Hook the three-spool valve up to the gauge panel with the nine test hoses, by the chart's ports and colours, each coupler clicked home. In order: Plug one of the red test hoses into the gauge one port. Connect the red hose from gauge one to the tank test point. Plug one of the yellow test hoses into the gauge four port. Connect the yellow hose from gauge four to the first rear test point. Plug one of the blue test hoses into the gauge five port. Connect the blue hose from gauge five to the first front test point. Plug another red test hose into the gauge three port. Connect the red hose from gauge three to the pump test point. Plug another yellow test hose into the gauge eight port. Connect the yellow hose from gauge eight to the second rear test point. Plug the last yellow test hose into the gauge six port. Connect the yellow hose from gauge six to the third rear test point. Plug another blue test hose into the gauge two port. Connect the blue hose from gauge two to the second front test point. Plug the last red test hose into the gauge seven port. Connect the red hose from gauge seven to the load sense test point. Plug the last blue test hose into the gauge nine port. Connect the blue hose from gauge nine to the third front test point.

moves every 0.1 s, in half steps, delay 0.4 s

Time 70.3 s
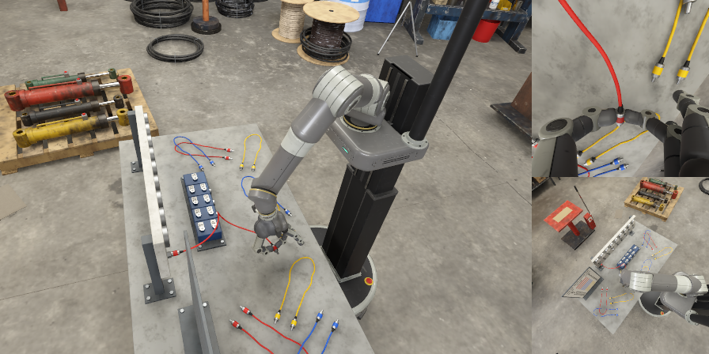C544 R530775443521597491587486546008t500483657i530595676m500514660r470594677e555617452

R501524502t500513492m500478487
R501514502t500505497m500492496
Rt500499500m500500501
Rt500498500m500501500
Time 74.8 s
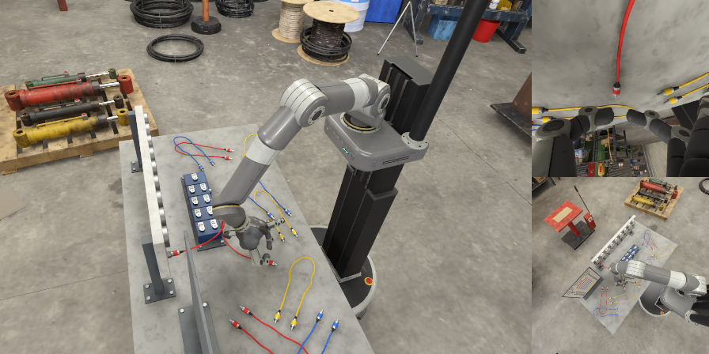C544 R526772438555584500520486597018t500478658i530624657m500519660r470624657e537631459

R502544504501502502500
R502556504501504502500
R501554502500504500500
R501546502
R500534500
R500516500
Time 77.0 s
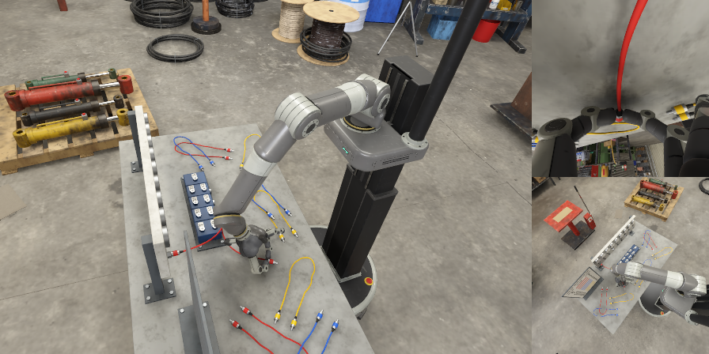C544 R526784438554584499523486596009t500482657i530621660m500513660r470619662e534640458

R500468500t500508496i500502498m500488494r500493504
R498482501t500508495m500487493r500494503
Rt500509495i500499501r500495503
R500498500i500501499m500486492r500495503
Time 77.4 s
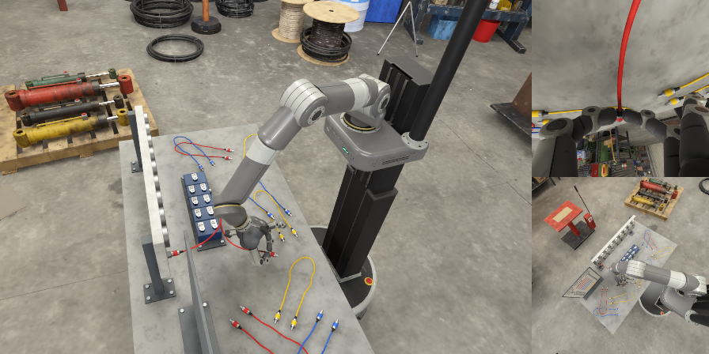C544 R526772439554584499523486596008t500482658i530611668m500514661r470611667e537630460

Rt500510494i500501499m500485492r500494503
hold
R494490502i500501499r500495502
R482470508
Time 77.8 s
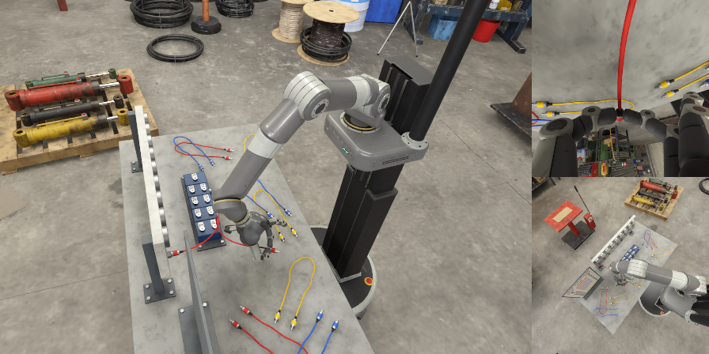C544 R526767438554584499523486596008t500482658i530608670m500514661r470604672e538626460

R459460516498488501500
R432466525496466502500r500498501
R419476529494448507500t500512493m500482490
R421480528491438515500t500513492m500480488
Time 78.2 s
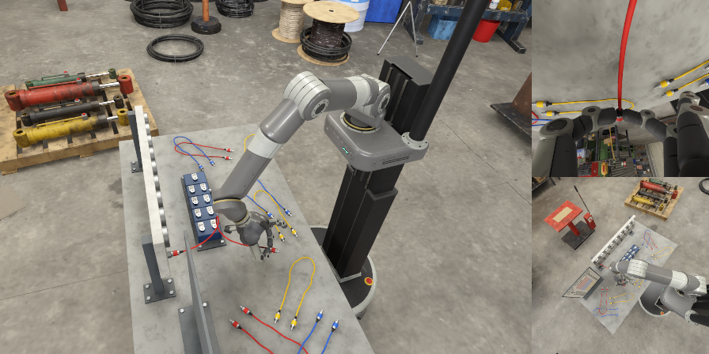C544 R526766439554584499523486596008t500482658i530604673m500514661r470598675e538626460

R432482525487438525500t500514491i500506496m500479487r500501500
R449484522484446539500i500507496m500478487r500502499
R459486520481452546500t500515491i500508495m500478486r500504498e550420504
R462486519476458545500t500515490m500477485r500504498e543420518
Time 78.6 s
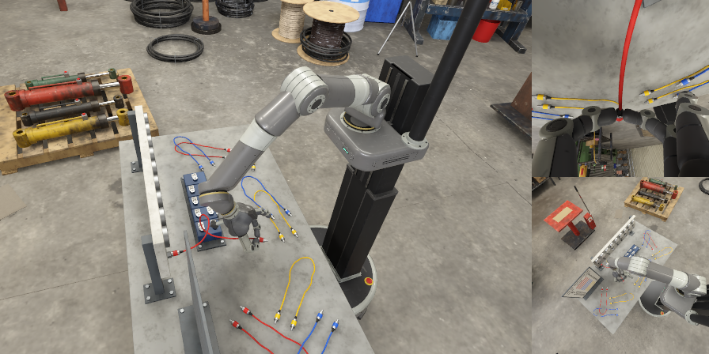C544 R512759444551586509501489599008t500482658i530603674m500514661r470595676e536625463

R465488520473462542500t500516490i500504497m500476485r500504498
R468490521473468538500m500476484
R470492517474472531500
R474492516475474528500t500517489i500502499m500474483
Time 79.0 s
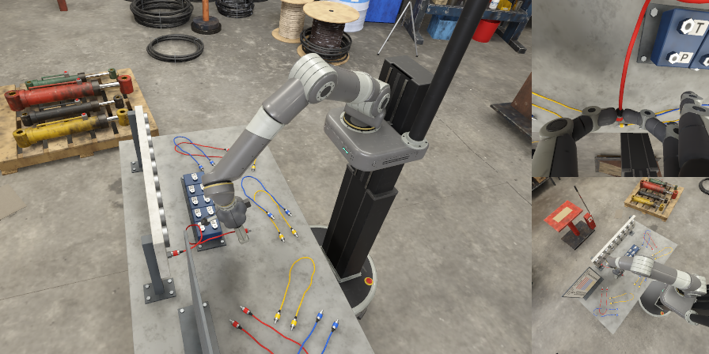C544 R499756449522597514461496592008t500483658i530608671m500513661r470597675e542613464

R476494515476478526500t500517488m500474482r500499501
R480494513478486520500
R480494513479490518500t500518488i500500499m500472481r500498501
R480496513479490518500
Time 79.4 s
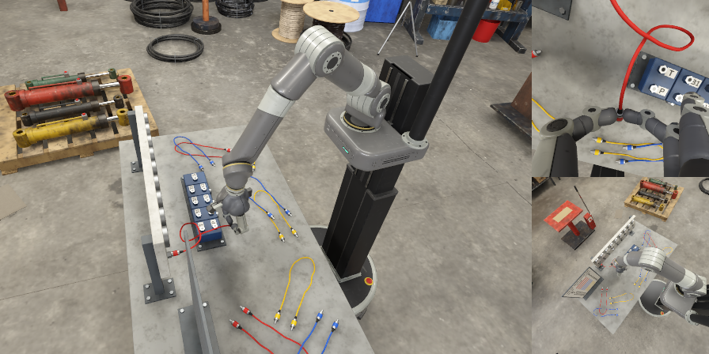C544 R491754452494600496439499580008t500483658i530608670m500514662r470600673e543601476

R480496513478490518500t500519487i500497502m500471480r500498501
R478496514474494520500i500492504m500470479r500498501e451524619
R473494514471498524500e457534612
R472494512471498524500t500520486i500494503m500469478r500497501e460542609
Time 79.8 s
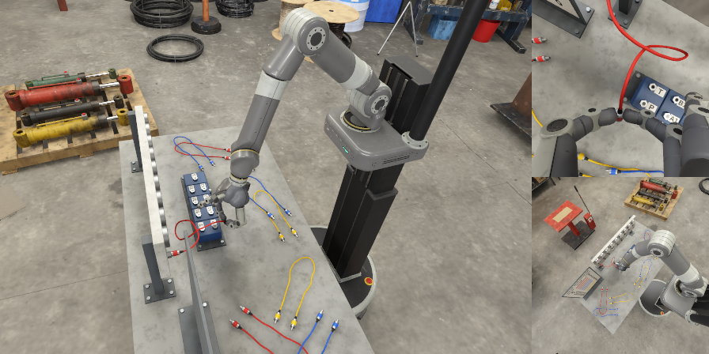C544 R486753455479596479429500571008t500483658i530610669m500514662r470600674e534597495

R466494517468500527500i500493503e461554606
R457496521458500534500e457580617
R450502522453500538500e455608628
R451516517463500529500i500497502
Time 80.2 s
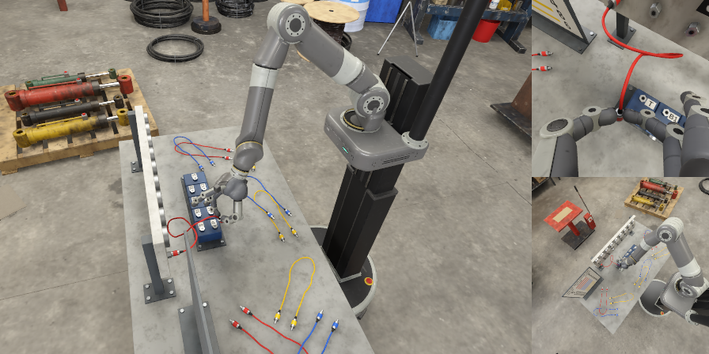C544 R480752457466586462426500567007t500483658i530603672m500514662r470598675e524602518

R456528510474502520500
R474530500485502511500
R489524496
R497516497i500499500m500470478r500499501
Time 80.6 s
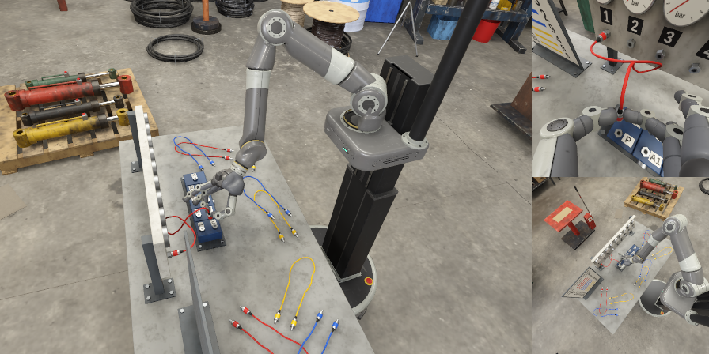C544 R470751461448563442425500566007t500483658i530597675m500514662r470595676e516617541

R500508500500500500500t500516488i500498501m500474483r500497501
Rt500513491i500495502m500479487r500493503
Rt500510493m500484491r500495502
R499500498i500498500r500499501
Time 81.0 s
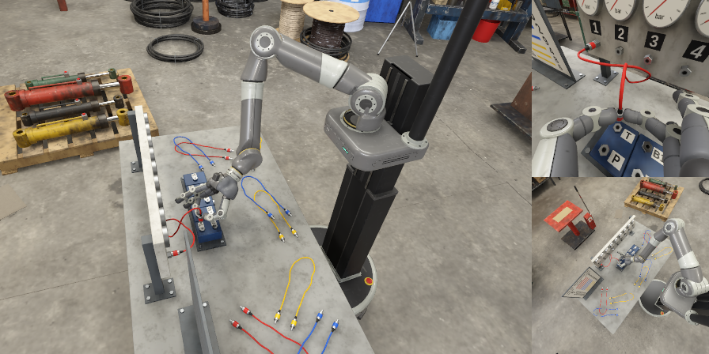C544 R463756462443551435425501567007t500483658i530595677m500514662r470595676e512633550

Ri500501499r500502499
R500500500
Ri500503499r500503499
hold
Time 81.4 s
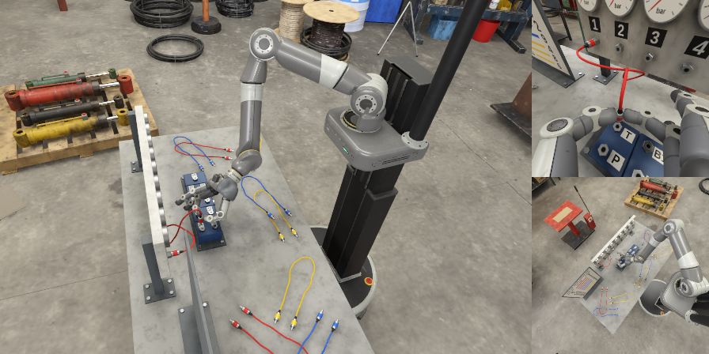C544 R463757462443551435425501567007t500483658i530591678m500514662r470590678e511634550

hold
R504508498508498499500
R507516497519494498500
R506520498516494497500t500512492i500501500m500482489
R502518499508496499500t500513491m500479487r500501499
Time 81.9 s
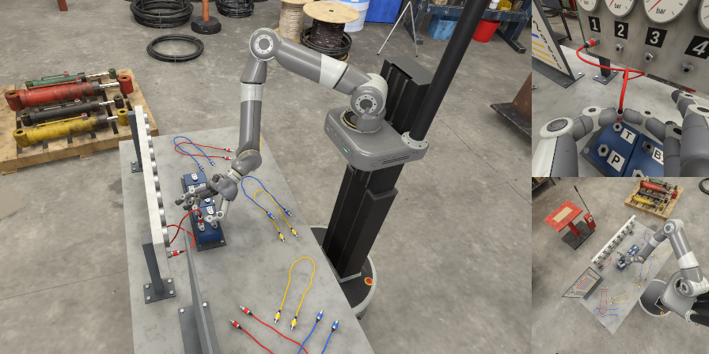C544 R463757462443551435425501567007t500483658i530593677m500514662r470594677e511634550

R501516502t500512492i500499500m500481489r500499500
R500512500t500510493i500499500m500484491
R500508500
R500506500r500501500
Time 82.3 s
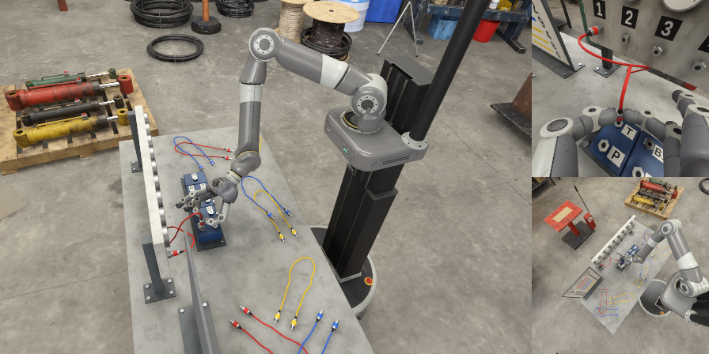C544 R464761461446557438423496564007t500483658i530594677m500514662r470594677e511631545

R498508501i500501500
R500508500
R502508499
R502510499t500512492m500480488
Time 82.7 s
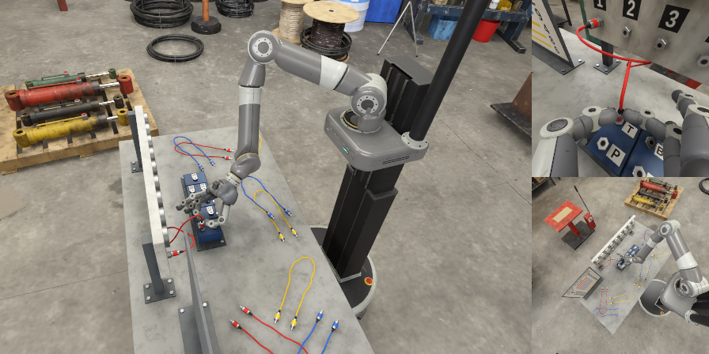C544 R464763461446558439423495563007t500483658i530593677m500514662r470593677e510633544

R502512499t500514491m500477486
R503514501t500516489m500474483
Rt500518488m500472480
Rt500519487m500469478
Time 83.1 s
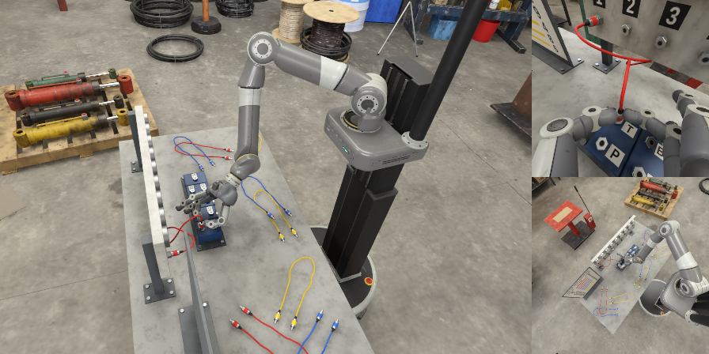C544 R464764461446557439423495563008t500483658i530594677m500514662r470595677e510634544

R500508500t500519486m500469477
hold
Rt500518488m500471480
R500506500t500508495m500486492
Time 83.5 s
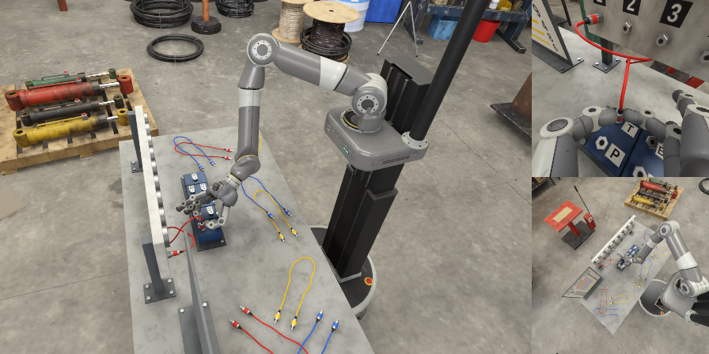C544 R464765461446557438423495563008t500483658i530594677m500514662r470595677e509635544

R500502500t500499500m500499500
R502500499t500498500m500502500
Rt500497500m500503500
R496496495492502501500t500496500m500504500
R489492490481506506500t500502500i500515492m500495498r500515492
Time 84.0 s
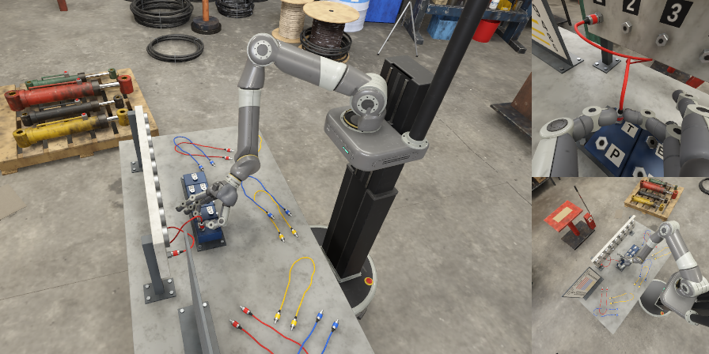C544 R464765461446558439423495563008t500483658i530594677m500514662r470595677e509635544

R489494494483506505500t500506500i500530480m500492498r500530480
R495498498t500506500i500528481
Rt500505500m500494499
Rt500505497i500505496m500491495r500505496
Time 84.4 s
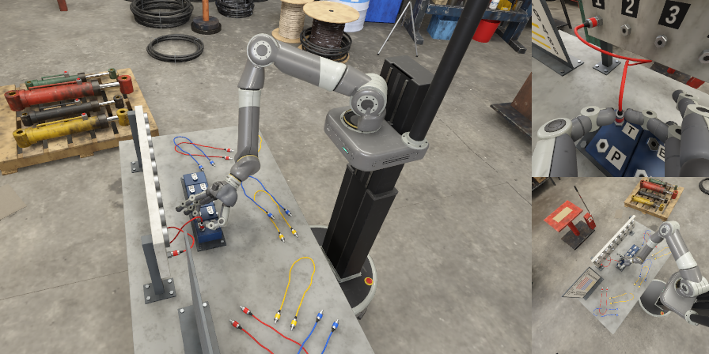C544 R464764460445555437424497565013t500480658i530595677m500517662r470595676e509636545

Rt500512492i500495504m500480487r500496504
Rt500518487i500492506m500471478r500493506
R500504500t500519487i500492506m500470477r500492506
R501508502i500492506r500492506
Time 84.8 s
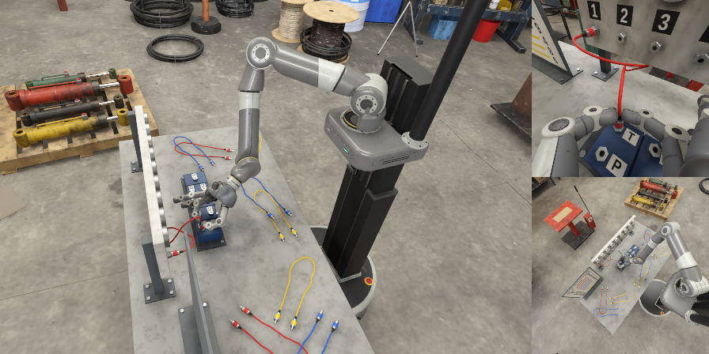C544 R463764460443550435425500566004t500484659i530623658m500511661r470623658e509641549

R502512504i500492505r500492506
R502518504i500492505r500492505
R502522504i500492505m500471479r500492505e496512491
R502524506i500493504r500492505
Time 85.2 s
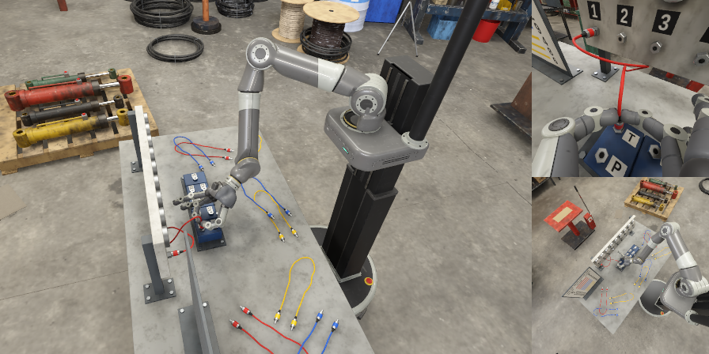C544 R462764459442550435425500566000t500486657i530616663m500509660r470616664e509642549

R502524504t500518489i500493504r500492505
R501520502i500493504r500492505
hold
R501520502i500494503r500496502
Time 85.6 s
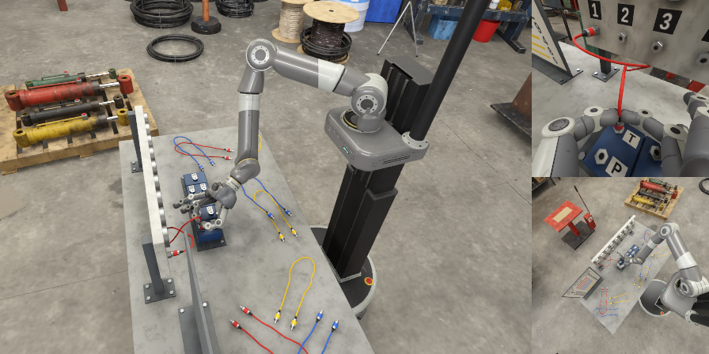C544 R462765459442549435425499566000t500486657i530607669m500509659r470607670e509643548

Ri500495503
hold
hold
R502514504
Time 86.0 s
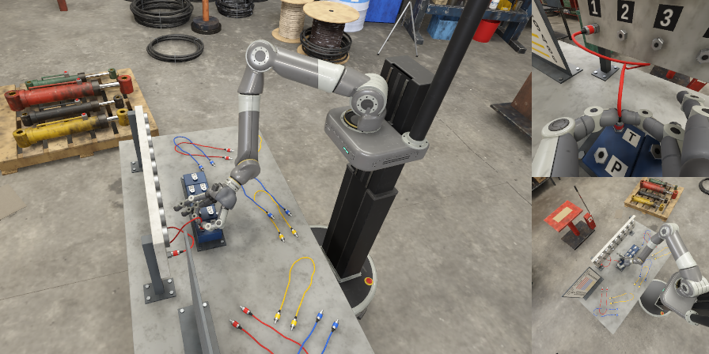C544 R462766459442549435425499566000t500486657i530599674m500510659r470599675e509643548

R502508504i500499500r500499500
R502502504
R502496504
R501494502r500498500
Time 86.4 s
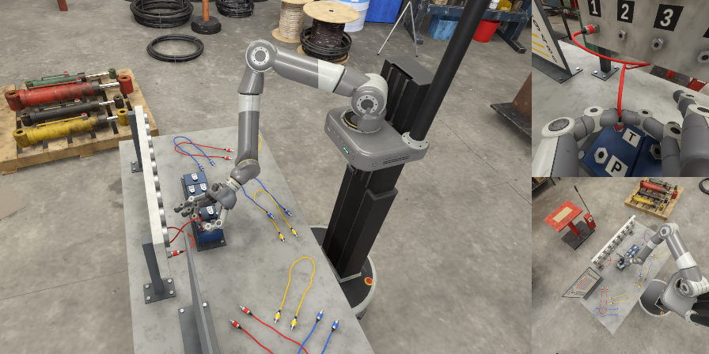C544 R462766459442549435425499566000t500486657i530595676m500510659r470597676e509643548

R501494502
hold
hold
Rt500518489i500501500m500472480r500502500
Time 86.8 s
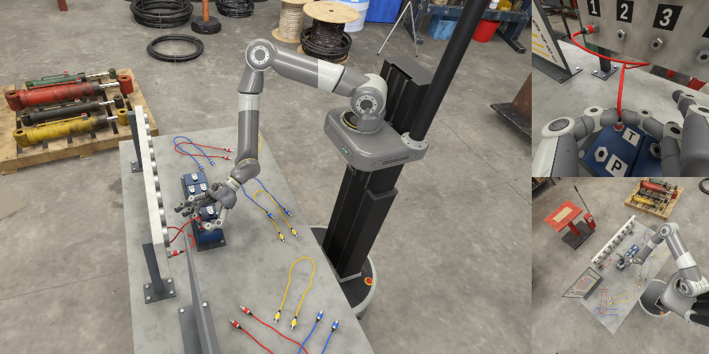C544 R462765460443550435425500566000t500486657i530594676m500509660r470596676e509642548

Rt500511493i500511495m500482487r500510496
Rt500499498i500517491m500499496r500518490
Rt500493501i500522486m500509500r500525484
Rt500492501i500520486m500511500r500522484
Rt500493501i500515489m500511501r500513490
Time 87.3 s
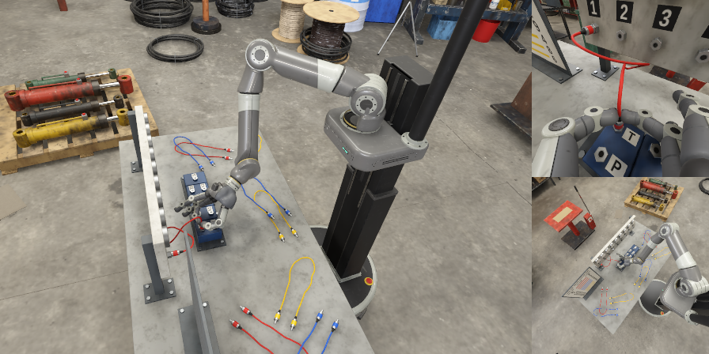C544 R462765460443550435425500566001t500486658i530595676m500509660r470595676e509642549

Rt500497500i500509493m500505501r500506495
Rm500501500
R504496505m500499500
R515476515
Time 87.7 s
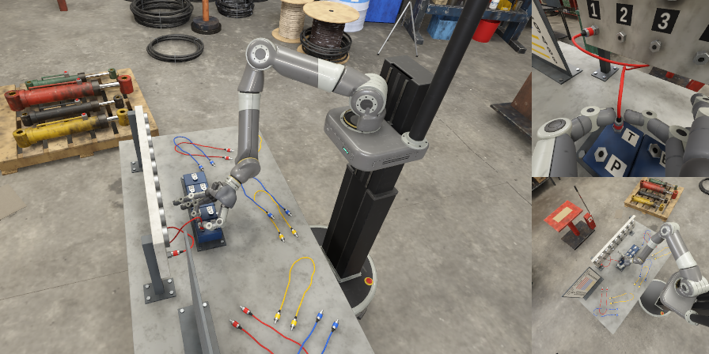C544 R462764460442550435425500566014t500480658i530619662m500517660r470621660e509642549

R524456525499500494500m500499500
R522442521497498473500e530414520
R519438514498498455500e540398517
R515442509502498454500e542416526
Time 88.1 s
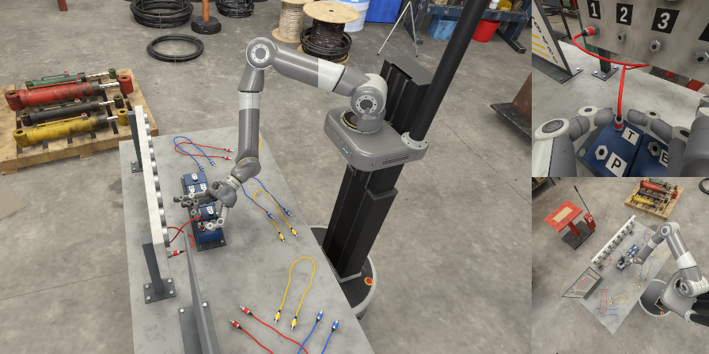C544 R463764461443550435425500566019t500478658i530625657m500520660r470625657e509641549

R512450503502498460500
R509454500504498463500
R510456493503500472500
R521454478
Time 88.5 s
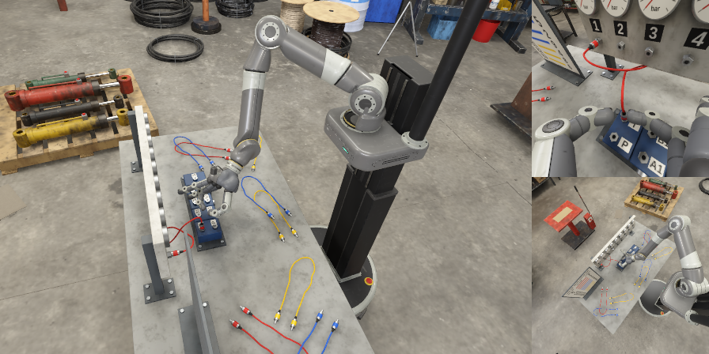C544 R468751464455560434427517566018t500478658i530625657m500520660r470625657e515625553

R544454450504490500500
R566458421508474509500
R575466411516458521500
R569474418521444534500e520434385
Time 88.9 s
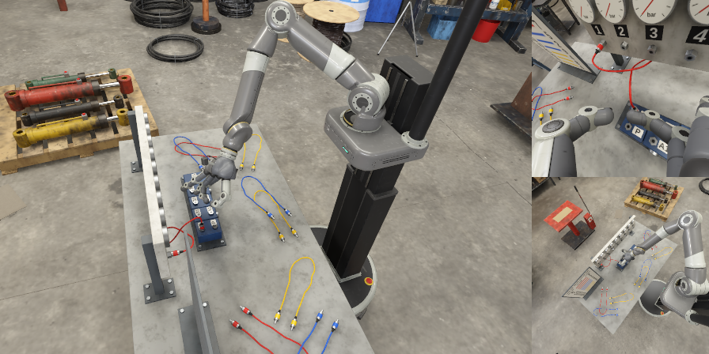C544 R471741464470570436433532567018t500478658i530625657m500520660r470625657e523617563

R560482428524436544500
R554490437525432548500
R548492444523434549500
R545496448521434548500
